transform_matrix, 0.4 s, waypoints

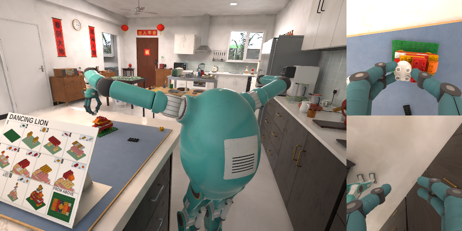R 362 -661 120, -2 -1 -100, -4 -100 1, 45, tips 0 -32 146, 12 30 146, -12 31 147. L 462 599 154, -1 0 -100, 66 -75 -1, 22, tips 0 19 144, 12 -19 146, -12 -20 146. Base. Camera -742 542 502, 88 -36 -31, -36 -93 4
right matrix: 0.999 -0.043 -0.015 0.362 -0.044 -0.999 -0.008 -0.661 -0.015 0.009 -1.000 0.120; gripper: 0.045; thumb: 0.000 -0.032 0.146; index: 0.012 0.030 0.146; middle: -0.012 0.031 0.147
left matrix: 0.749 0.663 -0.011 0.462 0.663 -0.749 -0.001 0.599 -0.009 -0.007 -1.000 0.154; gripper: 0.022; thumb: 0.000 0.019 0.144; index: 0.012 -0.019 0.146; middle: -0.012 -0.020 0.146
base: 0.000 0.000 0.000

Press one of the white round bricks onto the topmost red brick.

right matrix: 0.999 -0.043 -0.015 0.362 -0.044 -0.999 -0.008 -0.662 -0.014 0.008 -1.000 0.120; gripper: 0.046; thumb: 0.000 -0.031 0.146
left matrix: 0.753 0.658 -0.007 0.481 0.658 -0.753 0.000 0.570 -0.006 -0.004 -1.000 0.144; gripper: 0.007; thumb: 0.000 -0.008 0.131; index: 0.012 0.004 0.136; middle: -0.012 0.003 0.137
